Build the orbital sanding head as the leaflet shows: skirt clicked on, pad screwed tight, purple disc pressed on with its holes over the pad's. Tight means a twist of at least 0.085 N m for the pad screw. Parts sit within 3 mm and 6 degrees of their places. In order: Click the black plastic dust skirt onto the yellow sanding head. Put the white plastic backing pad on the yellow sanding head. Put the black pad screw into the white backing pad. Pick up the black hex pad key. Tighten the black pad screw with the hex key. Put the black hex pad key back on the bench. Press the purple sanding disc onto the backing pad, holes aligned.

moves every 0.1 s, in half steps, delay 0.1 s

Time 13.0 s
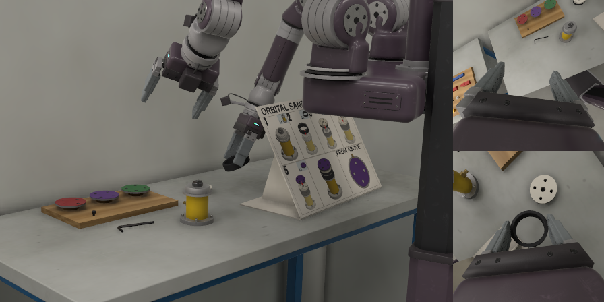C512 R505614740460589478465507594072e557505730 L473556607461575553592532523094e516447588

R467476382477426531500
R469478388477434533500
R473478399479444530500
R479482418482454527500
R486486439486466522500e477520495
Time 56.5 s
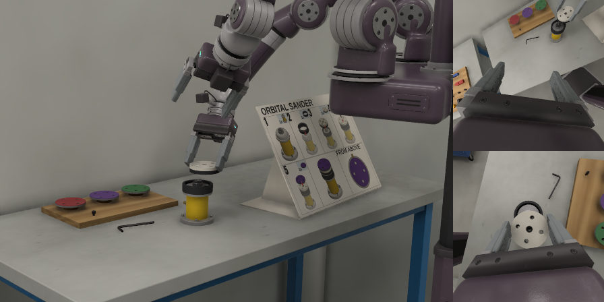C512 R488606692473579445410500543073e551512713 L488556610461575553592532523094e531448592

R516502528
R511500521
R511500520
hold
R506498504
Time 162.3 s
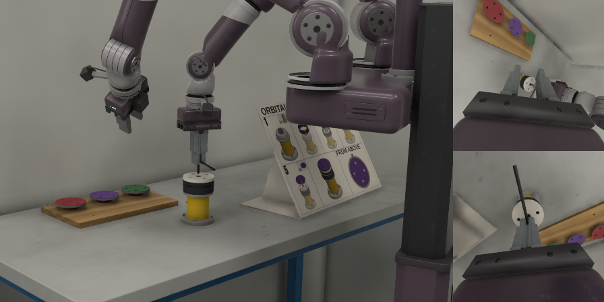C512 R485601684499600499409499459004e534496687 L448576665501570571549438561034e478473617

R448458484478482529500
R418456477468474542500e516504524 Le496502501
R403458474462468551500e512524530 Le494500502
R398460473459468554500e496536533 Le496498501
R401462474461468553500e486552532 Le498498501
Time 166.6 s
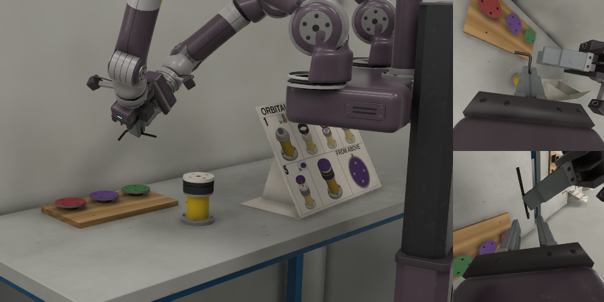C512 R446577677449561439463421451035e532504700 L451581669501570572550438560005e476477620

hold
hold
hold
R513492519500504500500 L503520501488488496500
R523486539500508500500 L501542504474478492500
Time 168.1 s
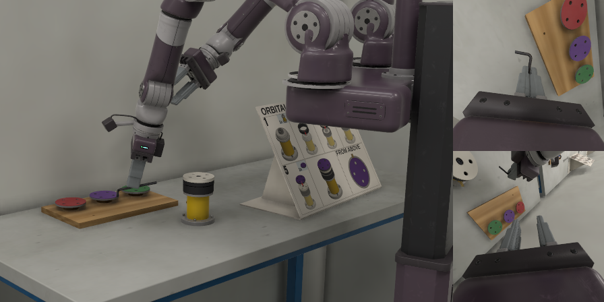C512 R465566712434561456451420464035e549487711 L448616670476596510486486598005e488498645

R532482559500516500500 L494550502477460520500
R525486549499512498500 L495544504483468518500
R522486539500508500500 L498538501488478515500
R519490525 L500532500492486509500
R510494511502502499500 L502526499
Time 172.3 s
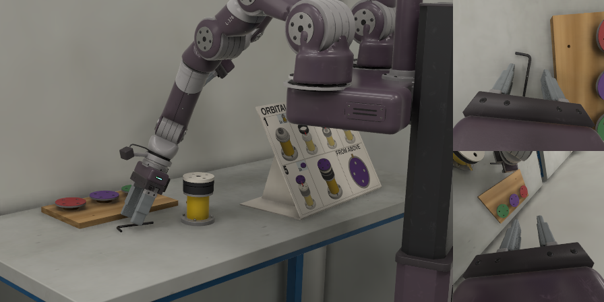C512 R473561728429561465447421470035e555481715 L447634671462591480454500589056e497525653

L514422504
L512430504
L507460502
hold
hold
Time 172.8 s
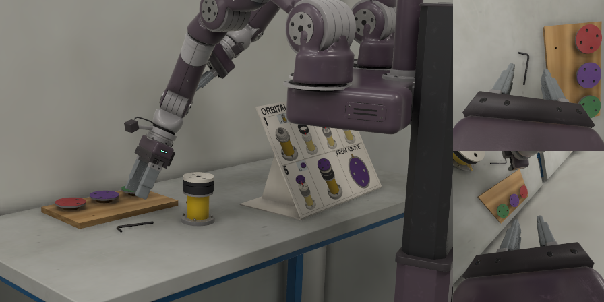C512 R474561728429561465447421470035e555481715 L450619672462590481454500589056e499511653

hold
hold
L503498497
L496498508504516499532
L484502528511542494500
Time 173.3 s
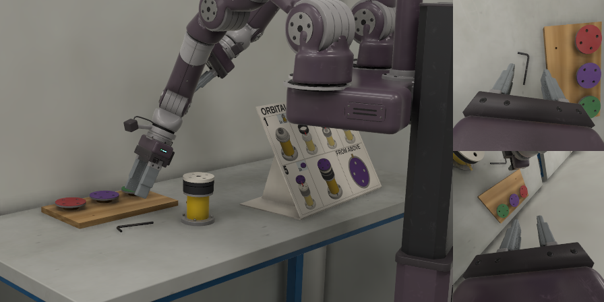C512 R474561728429561465447421470035e555480715 L450619672462591480454501589056e499511653

L474504547515564495500
L468502555518578498500
L465500560519584506500
L466498562520584516500
L468498561520580527500
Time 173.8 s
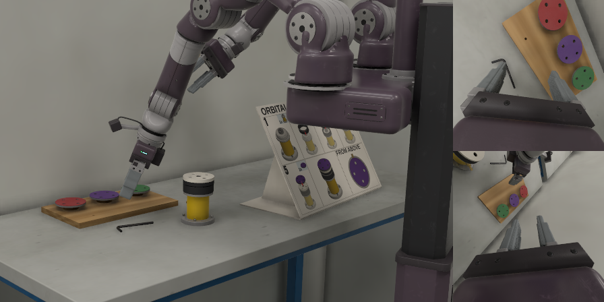C512 R474561728429561465447421470035e555481715 L443620684462592513508489599088e494510650

L467496560519578538500
L468496555517574543500
L471494552516566547500
L473494545513550544500
L477494537510534535500
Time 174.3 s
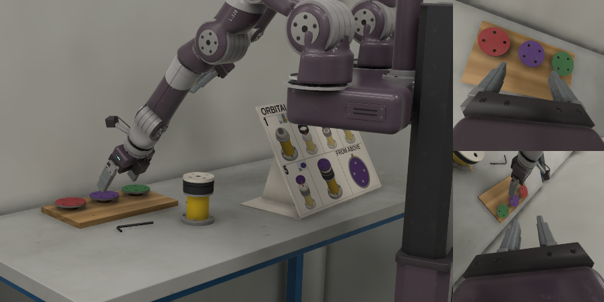C512 R474561728429561465447421470035e555480715 L434620699458575552570490570088e498529638

L481494525507518521500
L493496511505508509500e491508505
L499496503
L502496499501500502500
hold
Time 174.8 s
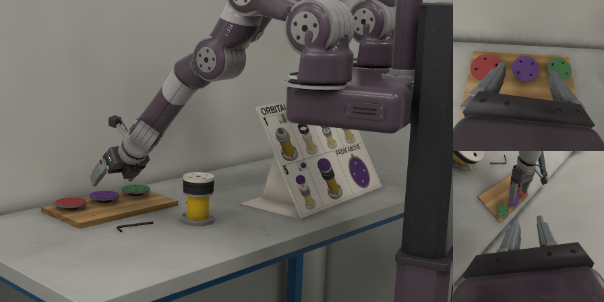C512 R474561728429561465447421470035e555480715 L430620705456565563582500557088e497535638

hold
hold
L492512507
L482526516
L479532520
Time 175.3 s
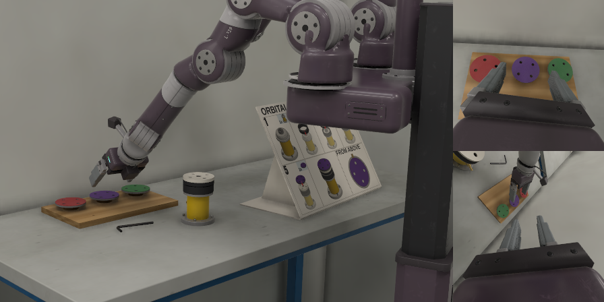C512 R474561728429561465447421470035e555480715 L429622707456565563582500557088e496537639

L483528518
L486522515
L491518511
L493516511
L496514508
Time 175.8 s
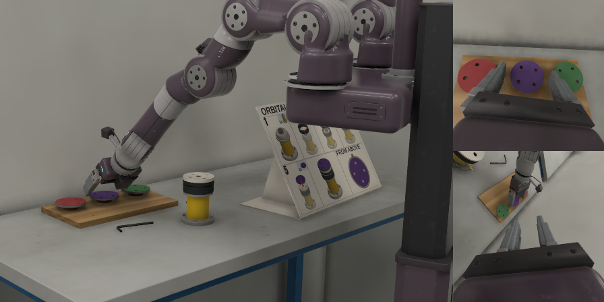C512 R474561728429561465447421470035e555480715 L425629711456565563582500557088e492545643

L497508505
Le487490511
hold
hold
hold
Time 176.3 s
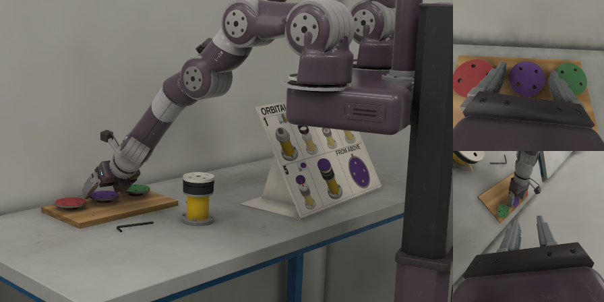C512 R474561728429561465447421470035e555481715 L424630713456564563582500557088e490546645

hold
L502498499502500499460
L502498499502500499460
L501498497500500500460
L503498497500500500490
L503494497500500500490
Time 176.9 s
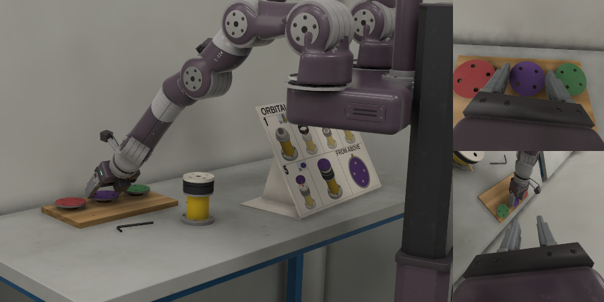C512 R474561728429561465447421470035e555481715 L424630713456564563582500557073e490546645

L503478497500500500490
L503458497
L515444489500506500500
L531440479500514500500
L552442461500522500500
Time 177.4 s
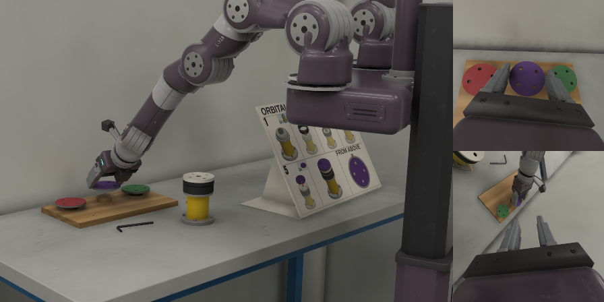C512 R473561728429561465447421470035e555481715 L426622711457564564583500555073e490538644

L571446447500528500500
Re498504501 L580452437499532498500e502414463
L584460436499532498500
R501498497500500500500 L588466435499534498500
L591474432499534498500
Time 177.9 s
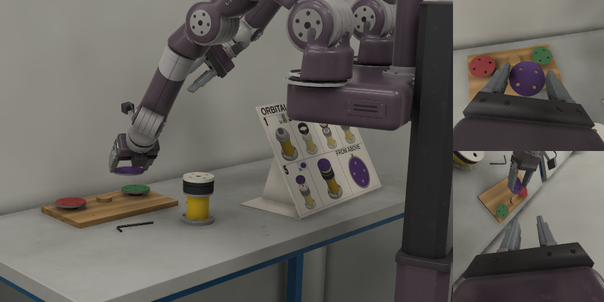C512 R474561728429561465447421470035e555481715 L444610697474564572594501534073e493517635

L589476432501532497500
L590482430501532497500
L592490429499532498500
L590496430500532500500
L579500440502528499500
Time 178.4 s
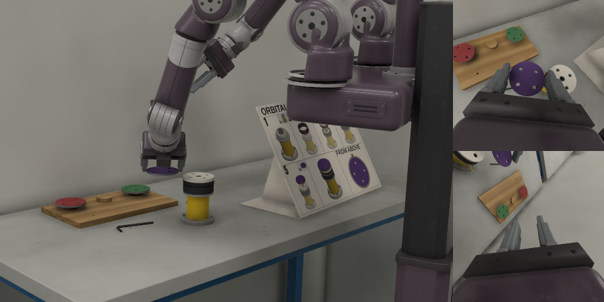C512 R474561728429561464447421470035e555481715 L467605679494564576600500508073e496505624

L567500448501524497500
L552500459499520498500
L539500470499514498500
L530498477500508500500
L525498481500504500500
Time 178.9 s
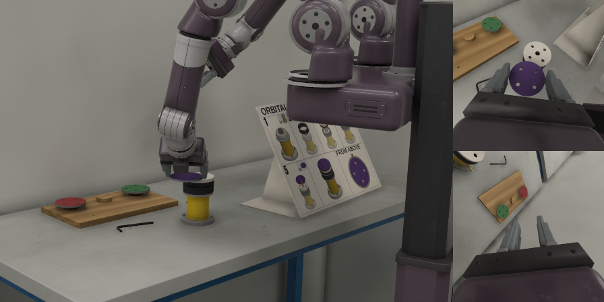C512 R473561728429561464447421470035e555481715 L481605668507564577600499491073e497503617

L515500489
hold
L501498497
hold
hold
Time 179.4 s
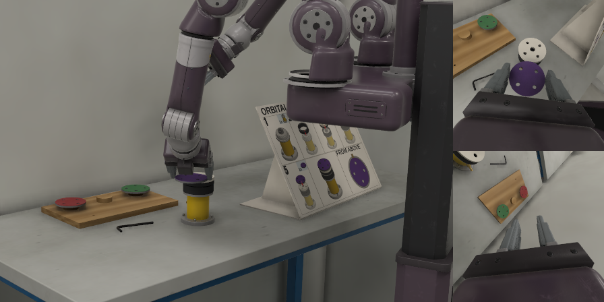C512 R473561728429561465447421470035e555481715 L483605666508564577599500490073e498502616

hold
L506500517500504500500
L510500535500506500500e491502528
Re499500503 L509500539e487500532
L508500531500502500500e492502526
Re500504500 L507500521500502500500e494502519
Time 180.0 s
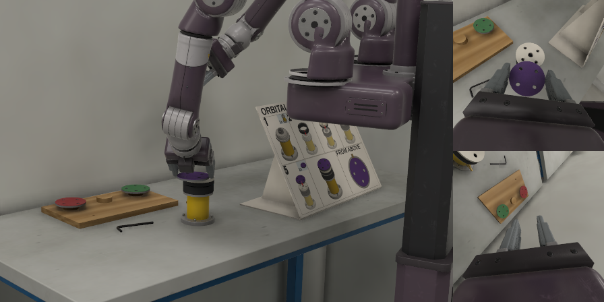C512 R473561728429561465447421470035e555481715 L484605672510564576599499487073e496502620

L507500515e494502515
L506498511500502500500e497504511
L503498509e499504509
L502498506501502502500e499504504
Le499504503
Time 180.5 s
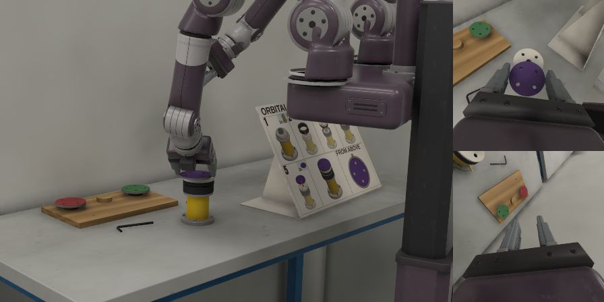C512 R474561728429561465447421470035e555481715 L485606676512564576599499485073e496502624

L503498501
hold
hold
hold
L503498516
L506498532
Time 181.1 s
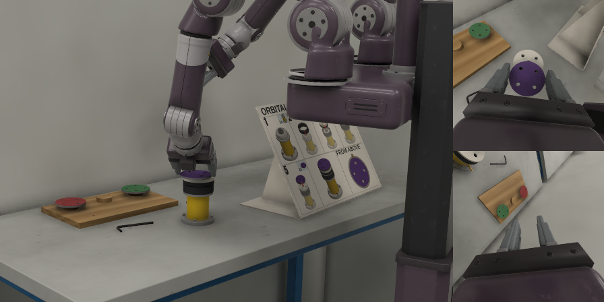C512 R474561728429561465447421470035e555481715 L485606677512564576599500485073e496502624

L508500535502500499500
L508500529
L506498523
L504498518500498500500
L504502511
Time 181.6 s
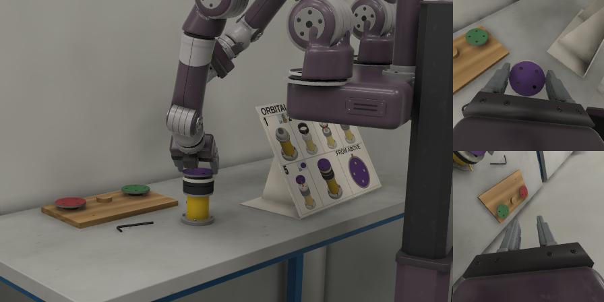C512 R473561728429561465447421470035e555481715 L486606685512564576599499485073e497503630

L503506509
L502508506
L501506502
L501504497
L501504497
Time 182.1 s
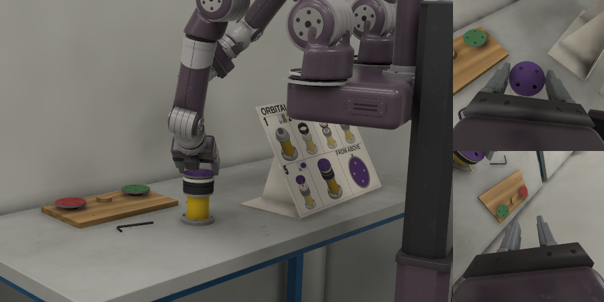C512 R473561728429561465447421470035e555481715 L487608687512564576599499485073e498505631

hold
L501500497
hold
hold
L502500499500500500512
hold
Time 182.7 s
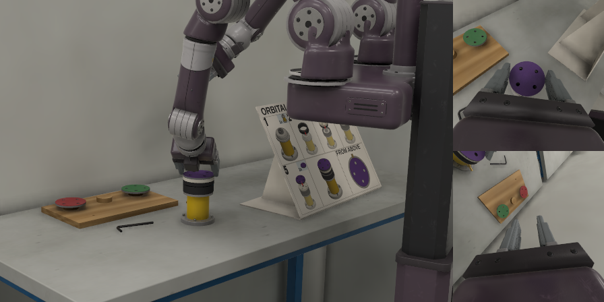C512 R474561728429561465447421470035e555481715 L487608687512564576599500485073e498506631

hold
hold
L501492497
L501482497
L502480499
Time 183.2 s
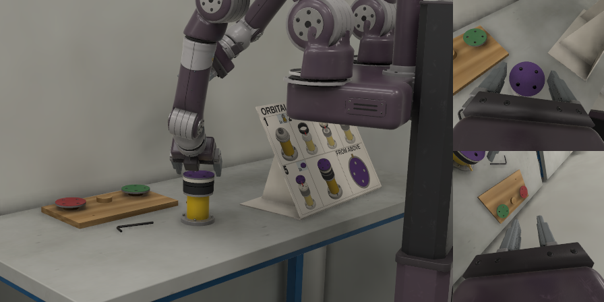C512 R473561728429561465447421470035e555481715 L487608687512564576599500485085e498505631

L502488499
hold
hold
L502498499500500500460
L502498499500500500460
L502498499500500500460
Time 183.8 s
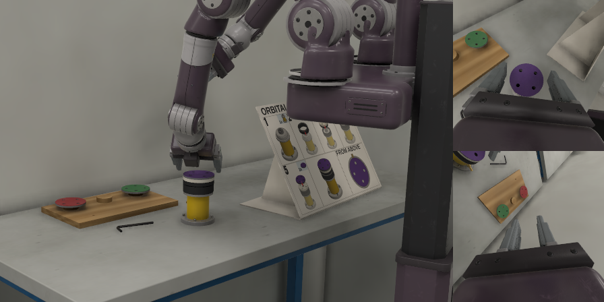C512 R473561728429561465447421470035e555481715 L487606687512564576599500485076e498503631

L501498497500500500486
hold
hold
L502500499
L502504499
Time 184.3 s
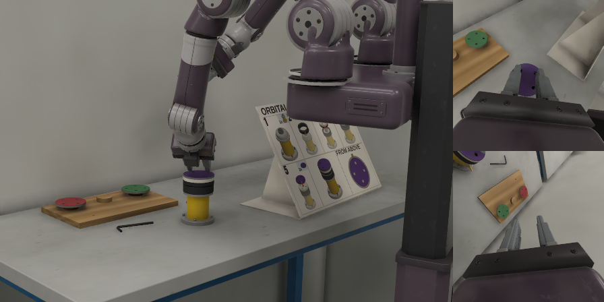C512 R474561728429561465447421470035e555481715 L487606687512564576599499485032e498503631

L502508499
L502510499
L502510499
L503512497
L503516497
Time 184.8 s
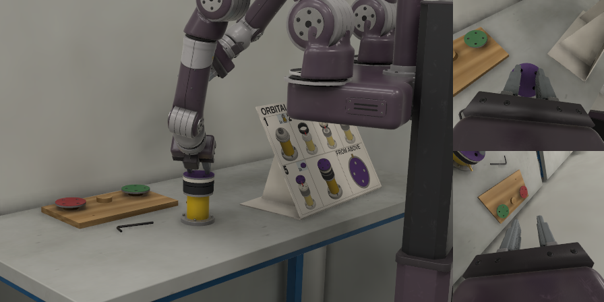C512 R474561728429561465447421470035e555481715 L486607687512563577599500485032e498505631

hold
hold
L506518498
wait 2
L505498496
L505480496
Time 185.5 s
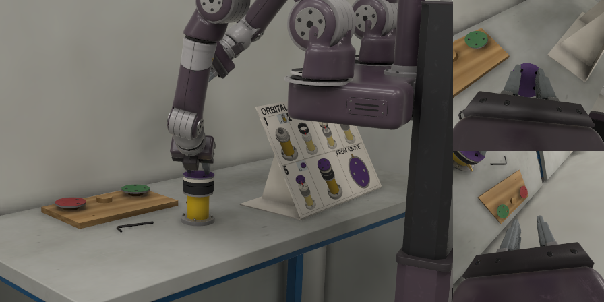C512 R474561728429561465447421470035e555481715 L486607687512562578599500486032e497506631

R500498500 L503478501
hold
L504496499500502500500
hold
hold
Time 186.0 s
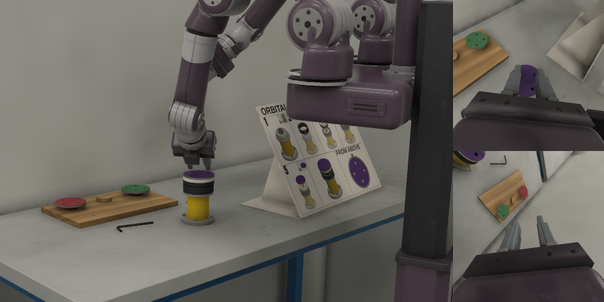C512 R474561728429561464447421470035e555481715 L487604687512564576599499485032e498502631

L501480496500500500540
L499460490500500500540
L497452473500500500540
L496452457500500500514
L494452443
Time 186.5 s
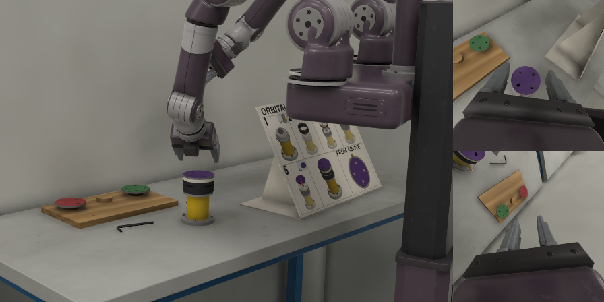C512 R473561728429561464447421470035e555481715 L486598685512564576599499485081e499496629

L494452437
L493460441
L495468453
L497476465
L497480473
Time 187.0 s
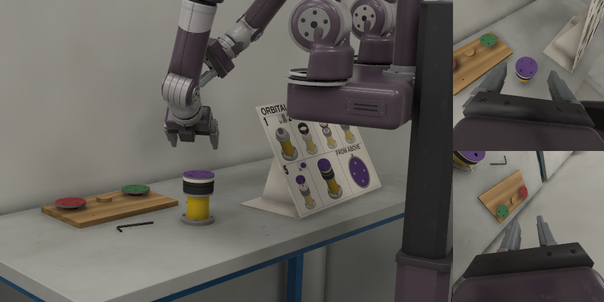C512 R474561728429561464447421470035e555481715 L484587671512564576599499485085e499486619

L501488483
hold
hold
L502498499
hold
hold
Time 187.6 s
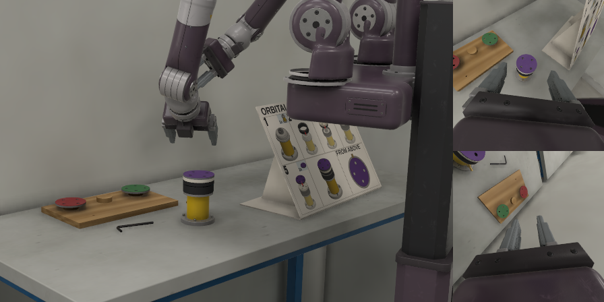C512 R473561728429561465447421470035e555481715 L484585668512564576599499485085e500483616

hold
hold
hold
L502500499
hold
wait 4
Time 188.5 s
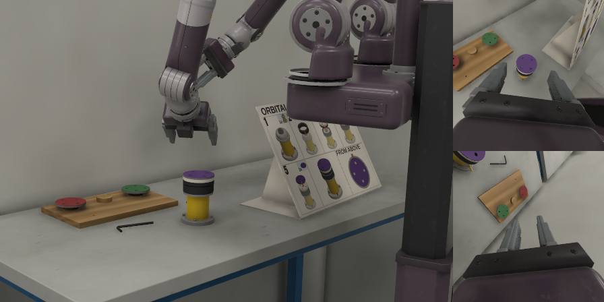C512 R474561728429561465447421470035e555481715 L484585668512564576599499485085e499483616

hold
hold
hold
hold
hold
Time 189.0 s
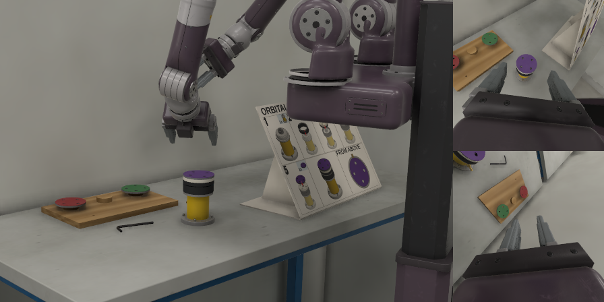C512 R474561728429561465447421470035e555481715 L484585668512564576599499485085e499483616

done
